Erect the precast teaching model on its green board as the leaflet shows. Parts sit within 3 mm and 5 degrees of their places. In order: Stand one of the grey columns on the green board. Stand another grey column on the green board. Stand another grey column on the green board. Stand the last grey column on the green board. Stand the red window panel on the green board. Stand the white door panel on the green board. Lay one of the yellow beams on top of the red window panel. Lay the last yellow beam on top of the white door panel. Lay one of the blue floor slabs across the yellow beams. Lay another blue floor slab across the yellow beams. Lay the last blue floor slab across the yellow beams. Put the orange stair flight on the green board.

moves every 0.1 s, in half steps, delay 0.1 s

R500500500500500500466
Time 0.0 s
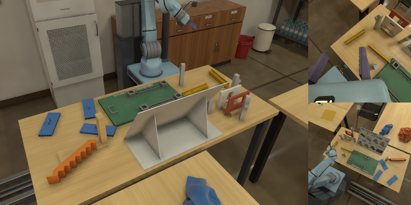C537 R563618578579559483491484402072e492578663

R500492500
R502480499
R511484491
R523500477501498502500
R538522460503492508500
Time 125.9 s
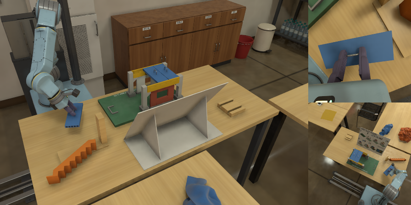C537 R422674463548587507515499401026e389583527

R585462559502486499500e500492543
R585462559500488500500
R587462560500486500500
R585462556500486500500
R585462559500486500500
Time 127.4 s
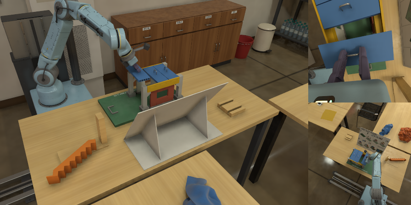C537 R491646512543587524549499413026e404586549

R524530515500498500500
R508530504
R501526502
R498514501
hold
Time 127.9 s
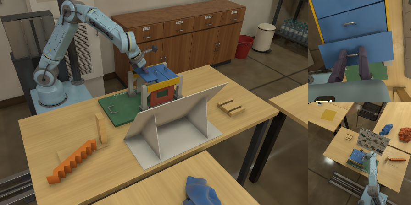C537 R498652517543587525552499414026e410590550

R499500498
hold
hold
R500504500
R499508498498500501500
R499510498
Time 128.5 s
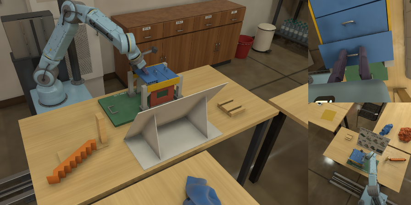C537 R498654517543587525552499414026e410590550

R500510500
R500512500
R500512500
R500512500
R500510500
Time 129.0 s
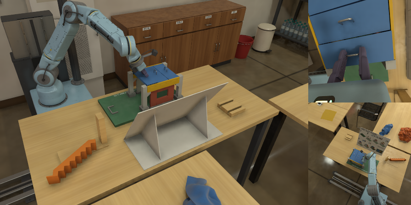C537 R498657517542587524552499414026e411591550

hold
hold
hold
R500502500500500500515
R500502500500500500513
hold
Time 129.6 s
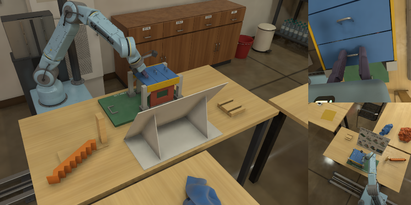C537 R498658517542587524552499414031e412591550

hold
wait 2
R501498497
R498494494
R491480489
R482466488
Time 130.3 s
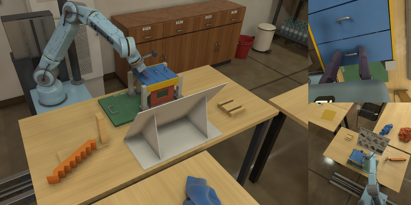C537 R498657516542587524552499414040e412591550

R477464484
R476472475
R468482452501496502500
R457494428503494501500
R450500413503492501500
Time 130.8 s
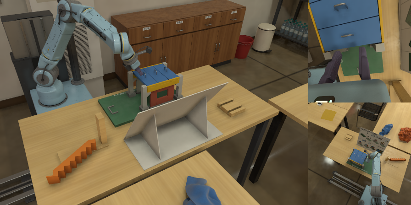C537 R489650505541587526554500416040e407588544

R444502408501490502507
R446504407501488502500
R447504405501488502500e509516444
R446502404501490502500
R447502405501490502500
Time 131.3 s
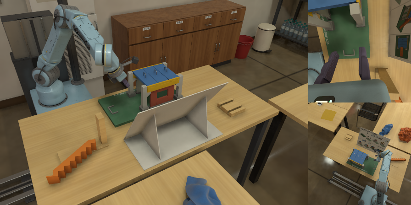C537 R475651479537587531562502422047e407591528

R446504407501490502500
R447504408501490502500
R446502404501490502500
R446504404501490502500
R447504405501488502500
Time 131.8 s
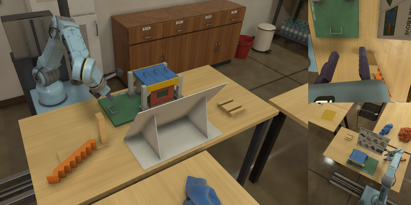C537 R461651456533587535569504427047e407597512

R447504405501488502500
R447508405501490502500
R446512407501490502500
R449520412501490502500
R452528412501490502500
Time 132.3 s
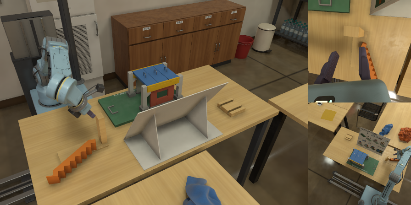C537 R447653430528587540576506435047e402610488

R460534428501492502500
R466538445500494500500
R468550459498492501500
R467568464499490503500
R475586469501490502500
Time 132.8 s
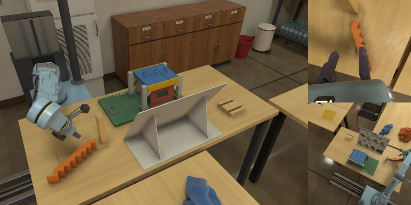C537 R436665414523588542581507441047e396630469

R487594473501492502500
R500580481
R507554488
R506528494
hold
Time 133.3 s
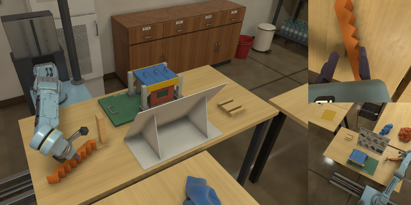C537 R434684408521587544583508445047e395642463

hold
hold
hold
R504516509
R507532517
R509536521
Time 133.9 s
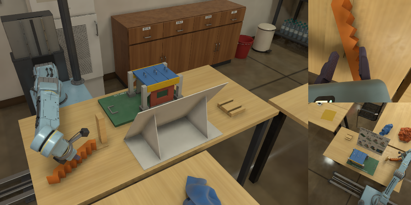C537 R434686409521587544583508445047e396641464

R507534517500500500495
R504526517e517484515
R502518513
R499510506
hold
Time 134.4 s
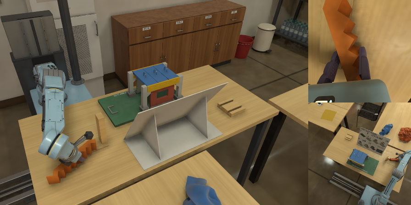C537 R436694414521587544583508445042e400636468

R500500500
R500500500500500500481
hold
hold
hold
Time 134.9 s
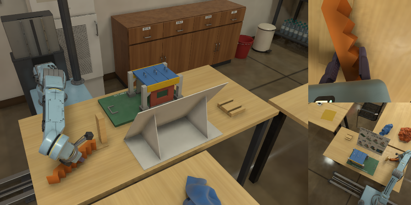C537 R436695414521587544583508445032e400636468

hold
hold
R500496500
R500488500
R500478500
R500472500
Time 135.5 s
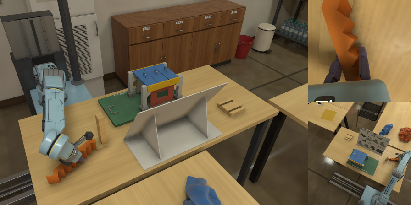C537 R436694414521587544583508445032e400635468

R500474500
hold
hold
hold
hold
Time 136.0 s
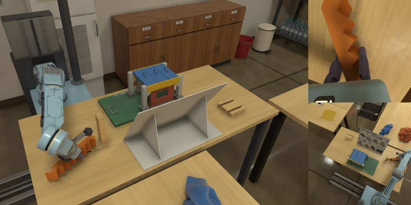C537 R436690414521587544583508445032e400634469

R498476504497494499500
R497454507493490500500
R496452512487482499500
R494466516482472495500
R492476517481468493500
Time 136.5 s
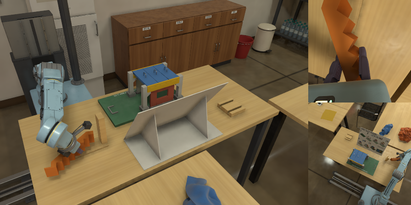C537 R436683415518589541588504452032e399629472

R494480516481470493500
R495484515481470493500
R494484516482470490500
R494486516481470489500
R495488515482470488500
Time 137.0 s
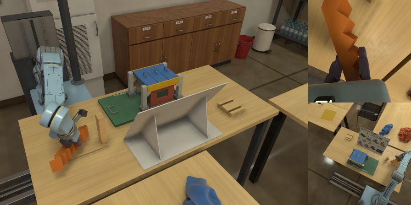C537 R434678419516594529597490480032e398615481

R497488517484468487500
R495488518484468487500
R496486519484470487500
R495488518486470485500
R495488518487468484500
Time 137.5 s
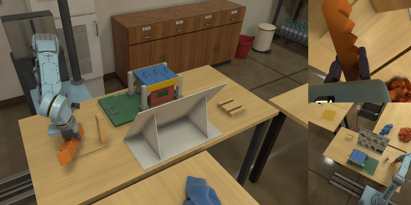C537 R433675424522596519596475515032e392603489

R496488519489470483500
R499488520489470483500
R496490519490468481500
R496490519491468479500
R496490519492470481500
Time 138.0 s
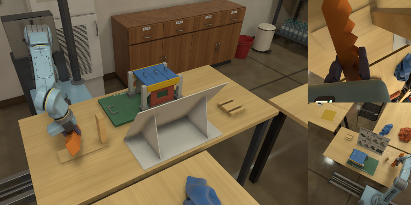C537 R432673429532593517583464542032e386598492

R497488521492470481500
R497490521494470480500
R495490522496470479500
R495490522498468479500
R495490522498468479500
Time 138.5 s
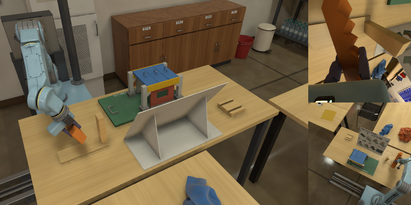C537 R431671435543587523560453565032e379595493

R495492522500470478500
R497492524502470477500
R497492524503468479500
R497492524504468481500
R495492525506468480500
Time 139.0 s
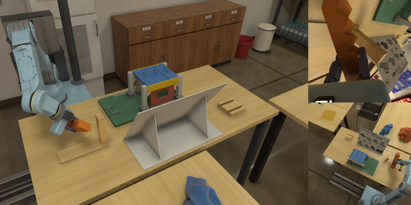C537 R430669441551577538528444578032e372596490

R494494523506470480500
R494494523507470478500e490514481
R492494524508470480500
R492496524510468482500
R492498524511468483500
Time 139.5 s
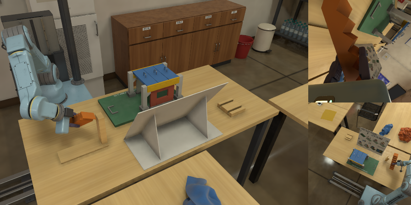C537 R429667448551565557493437577032e369599485

R492498524512468482500
R492500524512468482500
R491502523513470484500
R491504523516468485500
R490508521517468486500
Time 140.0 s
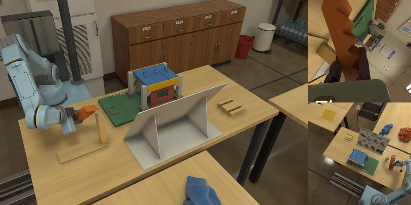C537 R426667454540550577461433563032e365606478

R492514520516468487500
R492520520516470487500
R493532514515476490500
R494540509510484493500
R498536504505490497500
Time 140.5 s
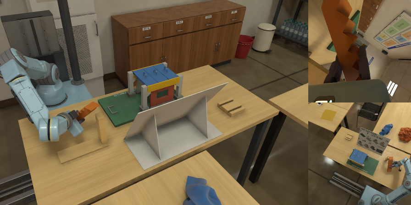C537 R424672460521534592439431539032e364618468

R499526503
R500514500
R500504500
hold
hold
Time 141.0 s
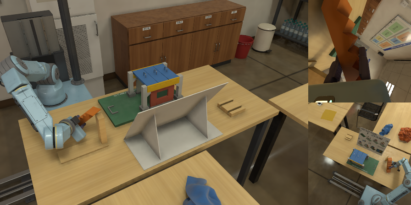C537 R424679460517531593437431535032e365622465

R500502500
R500508500501502497500
R500510500
R498508501
R500504500500500500500
hold
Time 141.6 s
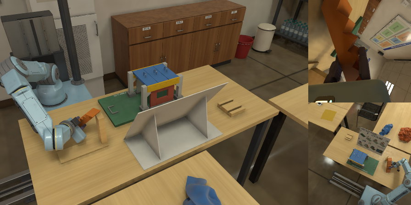C537 R424681461518531593436431535032e365623464

hold
hold
R500500500500500500514
R500500500500500500510
hold
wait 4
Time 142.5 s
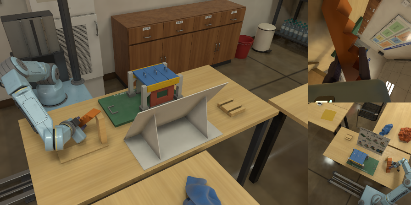C537 R424681460518531593437431535038e365623464

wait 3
R497498499
R495496496
R493490483
R492488467
R491486458
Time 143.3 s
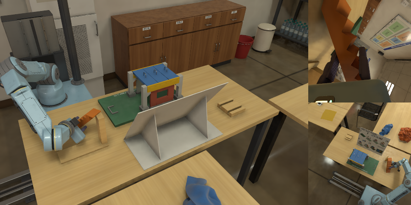C537 R423680459518531593437431535042e364624464

R491486458
R496484472498504501500
R498484487497508502500
R501486494494518506500
R504492495491528508500e503450529
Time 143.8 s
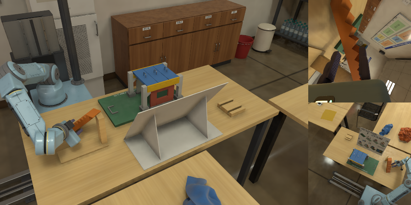C537 R421675450522533592439431539042e362625463

R505494497489534509500
R504496499491536511524
R503498498491536511500
R503496498489534512500
R505496497492536513500
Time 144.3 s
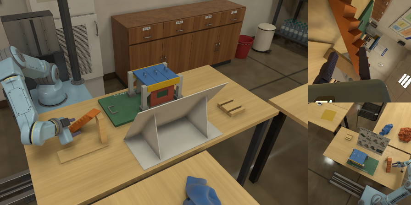C537 R422674449543543579460430559054e362613471

R502498496493536514500
R502498496493536514500
R502498496494536513500
R502498496495536515500
R502500496495534515500
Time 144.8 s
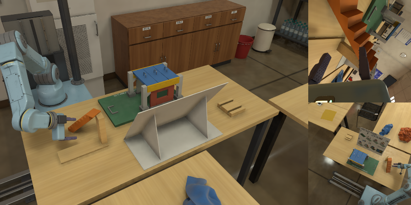C537 R423674448561555556495432573066e364599484

R501498497497534514500
R501498497498536516500
R499498496498536516500
R501498497500534514500
R499498496503536515500
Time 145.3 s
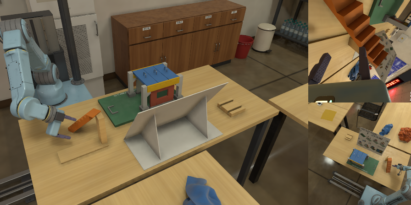C537 R424673447568566534528435570066e366592495

R501498497503536515500
R499498498503534515500
R498498497504534514500
R498498497505536516500
R499500498507536514500
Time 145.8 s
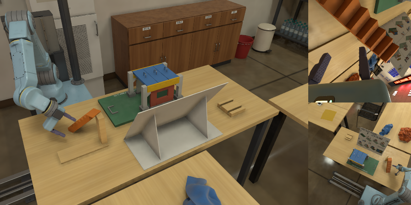C537 R423673446566573516555438556066e368587502

R499498498506534513500
R497498499508534512500
R497498499508534512500
R499498498509532511500
R499498498507520507500
